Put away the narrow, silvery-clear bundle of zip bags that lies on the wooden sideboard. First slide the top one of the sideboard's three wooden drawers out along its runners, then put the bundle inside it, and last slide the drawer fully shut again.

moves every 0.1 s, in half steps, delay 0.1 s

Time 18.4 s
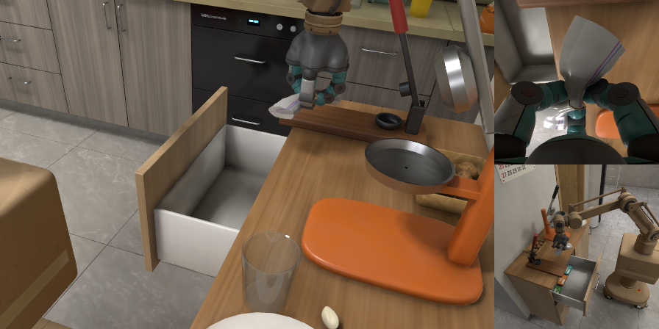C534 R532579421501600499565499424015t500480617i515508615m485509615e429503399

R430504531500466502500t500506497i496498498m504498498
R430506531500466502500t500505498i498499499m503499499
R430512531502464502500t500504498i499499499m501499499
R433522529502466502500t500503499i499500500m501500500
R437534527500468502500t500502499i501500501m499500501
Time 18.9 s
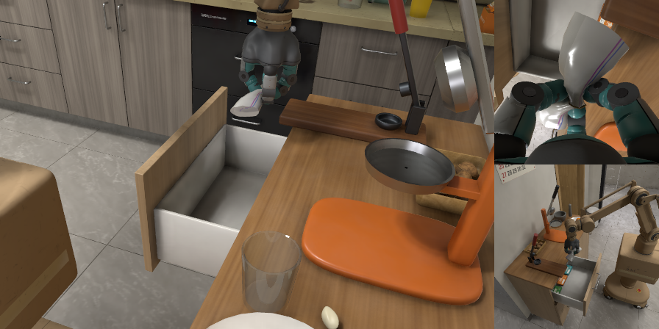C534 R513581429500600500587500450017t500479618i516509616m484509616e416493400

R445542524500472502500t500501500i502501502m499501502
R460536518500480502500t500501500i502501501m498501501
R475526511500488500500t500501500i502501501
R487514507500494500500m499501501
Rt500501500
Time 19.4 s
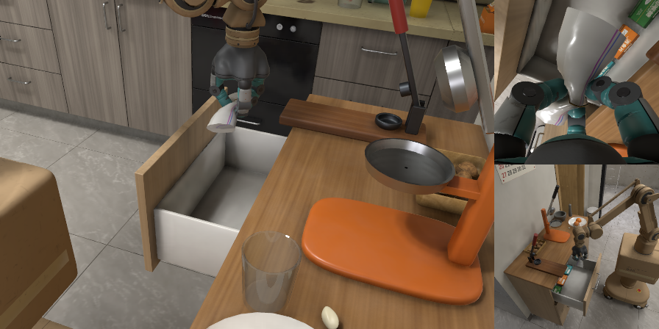C534 R501591434500600499595499468023t500478619i519511618m481511618e411491402

Ri501501501
hold
hold
hold
hold
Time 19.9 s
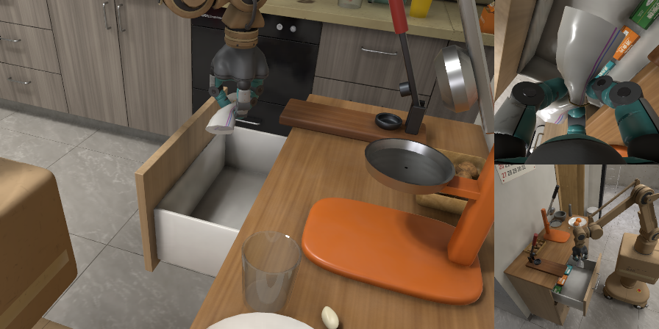C534 R501591435500600499595500469025t500477620i520511619m480512619e411491402

R500516498
R498536496
R499560492
R497578490502500500500
R499590490
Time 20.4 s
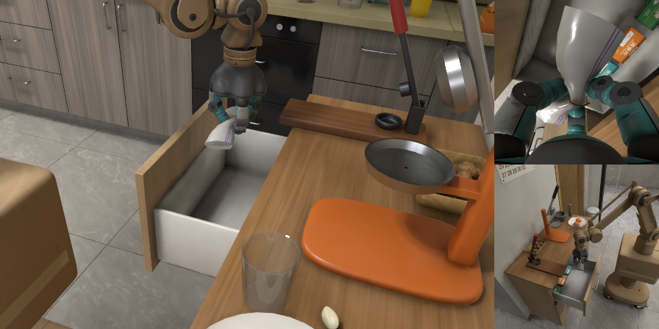C534 R501601433500600500595500469025t500477620i520511619m480512619e415493403

R499596490
R501598490
R505596488
R511596491
R515596492
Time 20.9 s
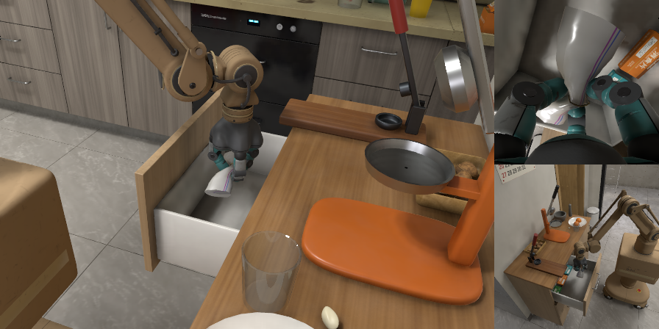C534 R502628430500600500595500469025t500478620i520511619m480512619e429505407

R519594492
R519592494
R517580496
R513564495
R506548497
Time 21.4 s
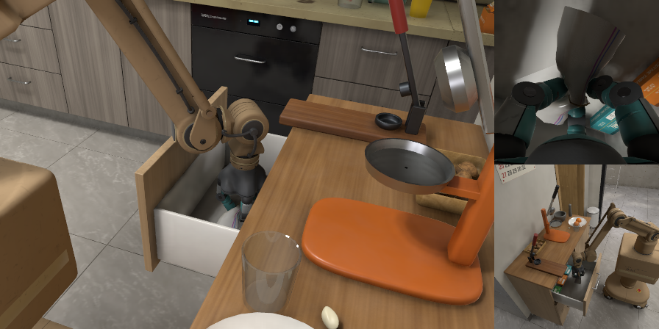C534 R507653429500600500595500469025t500478620i520511619m480512619e443524409

R502538498
R500532500
R500526500m499500500
R500514500t500493501i507504501m493504501
Rt500479502i518510502m482510502
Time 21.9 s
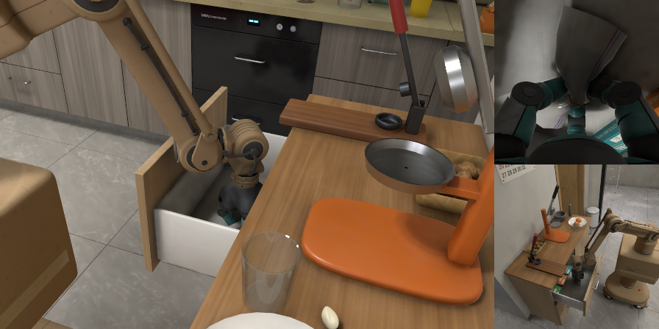C534 R507663429500600500595500469025t500477620i520512619m480512619e447533410

Rt500472500i525514501m476514501
R500496500i522513500m479512500
Rt500485498
hold
Rm496502499
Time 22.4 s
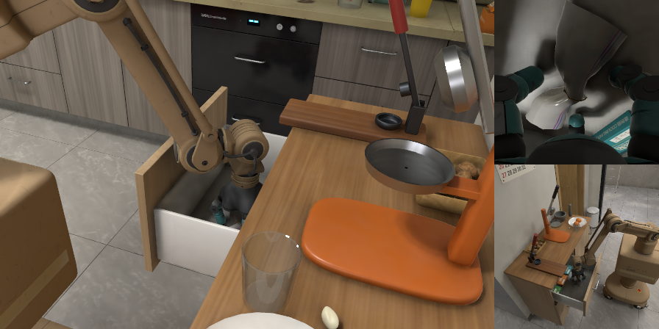C534 R507662429500600500595500469081t500449620i544526620m456525620e447533410

hold
R500496500
R500484500
R498466500
R494440501
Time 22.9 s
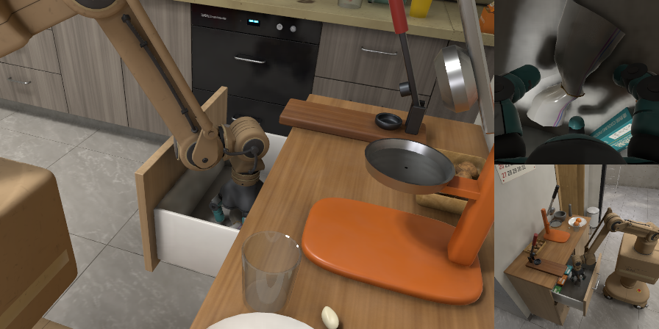C534 R507660429500600500595500469087t500446620i547527620m454527620e447532410

R490418503t500502500i499499500m501499500
R481406506t500505500i496498500m504498500
R475400509
R471398509t500505500i496498500m504498500
R473398507t500505500i496497500m504497500
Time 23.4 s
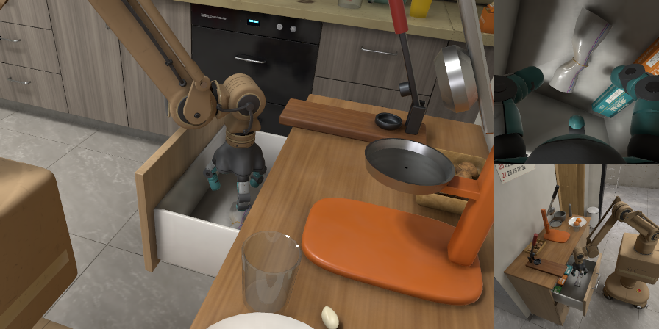C534 R503636430500600500595500469080t500451620i544525620m456525620e436514408

R479396506497500494500t500501500i498499500m502499500
R483396506491502487500t500504499i495497499m505497499
R485396508490504485500t500501500i498499500m501499500
R483398512488502483500t500503499i496498499m504498499
R471412525486502478500t500500501i499500500m501500500
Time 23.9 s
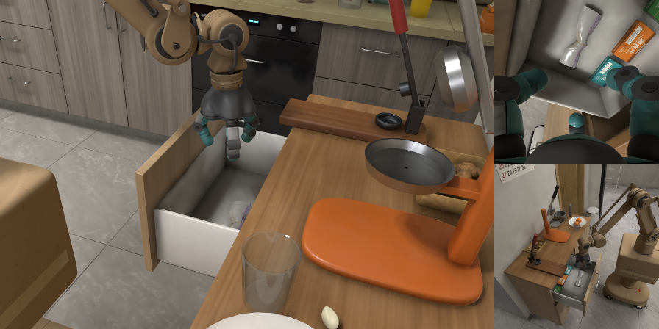C534 R497607432509599494594490467071t500455619i540523620m460523619e417495405

R455432541485504474500t500499500
R442458558485504474500t500499500
R432482569484504476500
R428498575486502478500
R425506577488502481500
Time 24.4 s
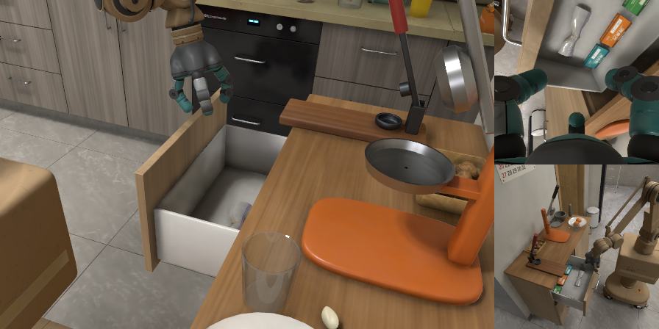C534 R483595446530593480588465468070t500455619i539523620m461523619e398486407

R425508577488502483500
R428514575488502483500
R434532567488504481500
R444550556488504481500
R462566538484504476500
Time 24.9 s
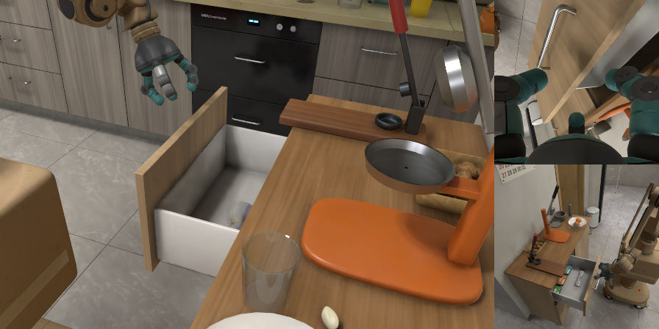C534 R463600466546583468578445471070t500454619i539523620m461523619e393488419

R480576522481504472500
R491586511481504472500
R498588504483506472500
R506578497484504476500
R515562494488504483500
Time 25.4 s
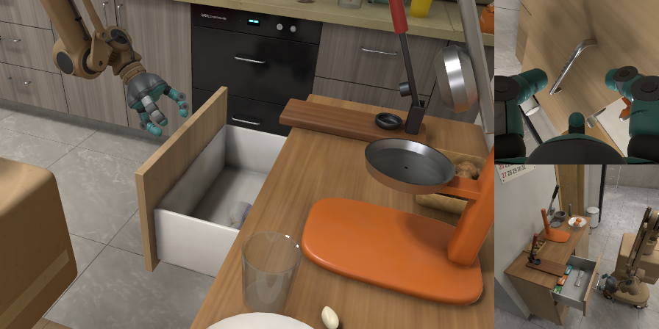C534 R459622470564561454559422479070t500454619i539523620m461523619e399507445

R521536492
R523514492
R515504494500500500500
hold
hold
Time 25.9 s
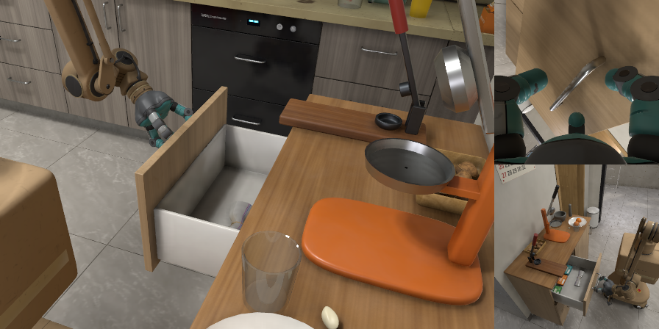C534 R464629468567556451554418482070t500454619i539523620m461523619e404518453

hold
R515500496
R529500491498500500500
R542500486
R550500483
R563500477
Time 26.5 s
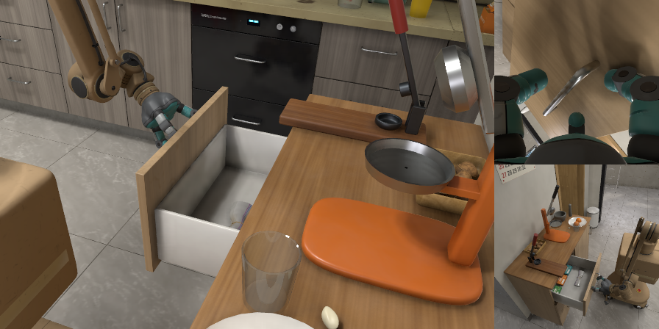C534 R469630467567555450554418482069t500454619i538522619m461523619e407519451

R575500472i503502501
R582500470
R582498470i504502501
R581498472500500500500
R581500472i505503501
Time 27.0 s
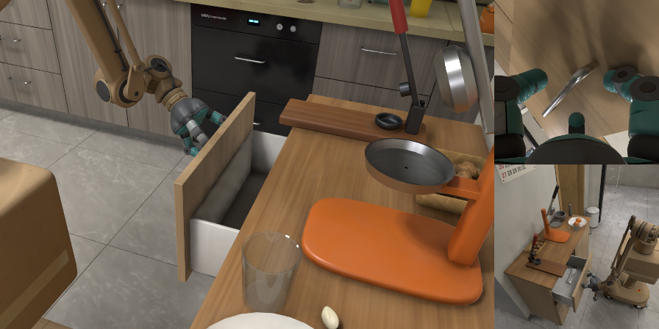C534 R488630461567555450555418482068t500454619i537521619m461523619e417521446

R582500470
R580500470i506503502
R577500472i506504502
R573500476
R560500480
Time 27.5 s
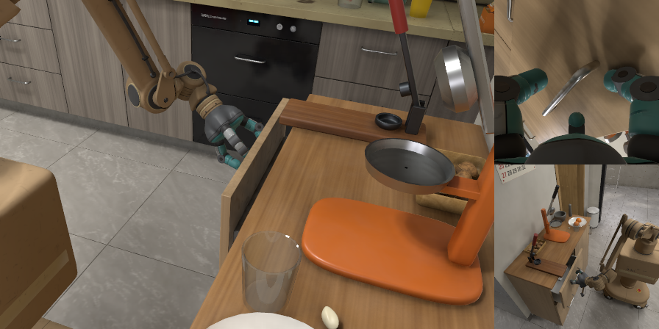C534 R510630454567555450555418483069t500454619i538522619m461523619e427524439

R544500485i506504501
R534500487
R527498491i507504501
R521498492
R517500494
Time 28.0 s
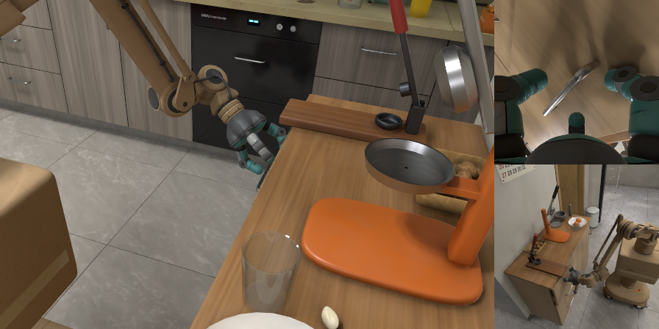C534 R521630450567555450555418483069t500454619i538522619m461523619e431527436

R515500496
R512500497
R510500497
R510500497
R511500495i507504501
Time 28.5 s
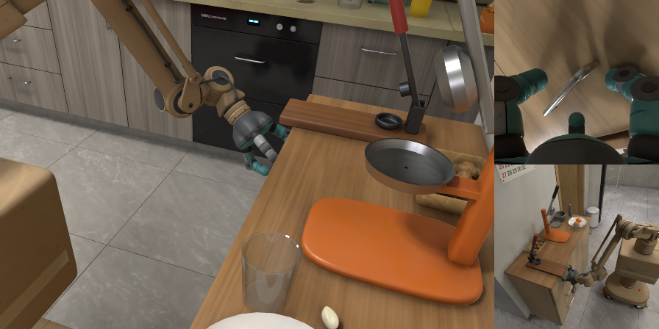C534 R525630449567555451555418483070t500454619i539523620m461523619e433528435

R508500497
R506500497
hold
hold
R490498503i508505502
R471494509
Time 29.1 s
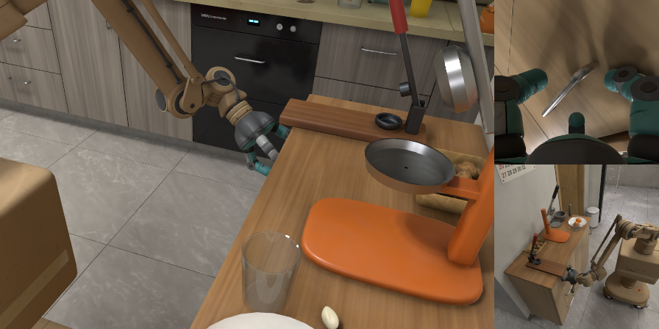C534 R526630449568555451555418483069t500454619i538522619m461523619e433528434

R448488517i504502501
R429482523t500497500i499500499m497502500
R421470526t500494500i500500498m494503500
R423458528t500491500i503502499m491505500
R429452525t500489500i507504499m490506500
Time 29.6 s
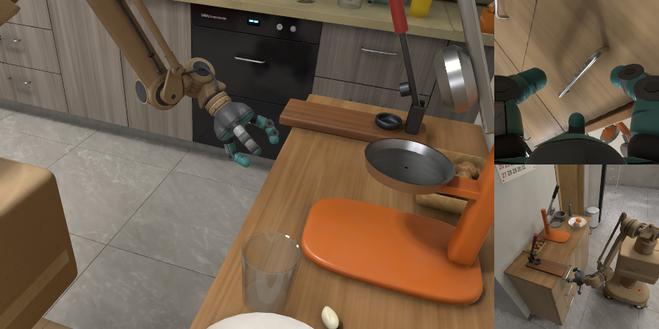C534 R511625453567555451554418483076t500452619i544525620m459524619e426521437

R438454519t500488500i509505500m489506500
R454464515t500488500i511506500m489506500
R471476511t500488500i511506500m489506500
R485488504t500488500i511506500m489506500
Rt500488500i511506500m489506500
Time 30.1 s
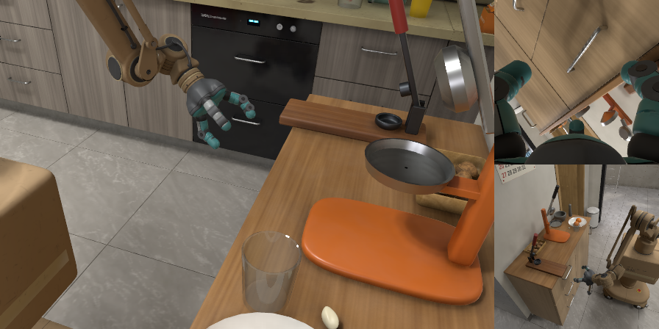C534 R496615458567555451555418483107t500435620i555532620m445532620e415511438

Rt500488500i511506500m489506500
Rt500494501m492505500
R500498500t500496500
hold
hold
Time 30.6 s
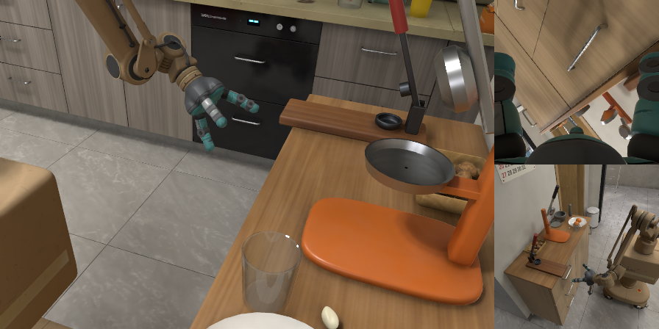C534 R496614458567555450555418483133t500421620i570540620m430541619e415511438

hold
hold
hold
hold
hold
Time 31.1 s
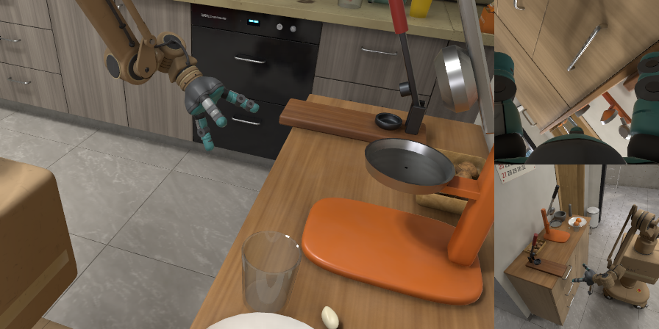C534 R496614458567555450555418483133t500420620i569540620m430540620e415511438

hold
hold
hold
hold
hold
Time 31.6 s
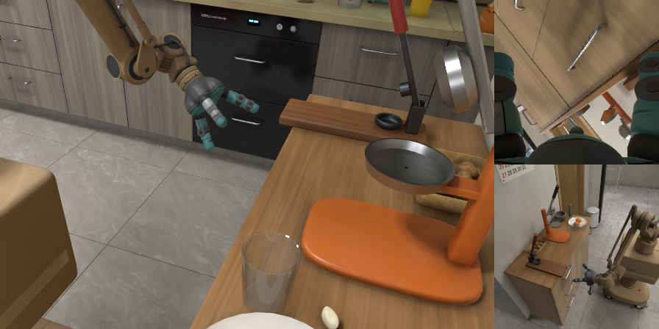C534 R496614458567555450555418483133t500420620i569540620m430540620e415511438

done
